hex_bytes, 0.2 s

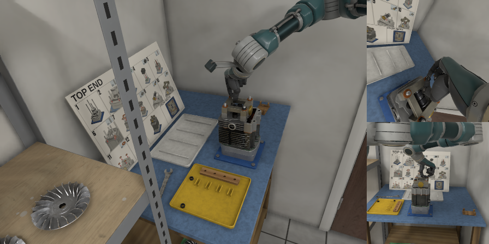R 120 443 769, 0 100 6, -12 -6 99, 2, tips 17 34 106, 19 57 107, 6 45 63, -10 43 56, -22 42 51. Base. Camera 1443, -6 57 82, 99 10 0

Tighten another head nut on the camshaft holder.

7FF8057FE7F9812875FFF800800800800800800800800800800800800800800800800800800
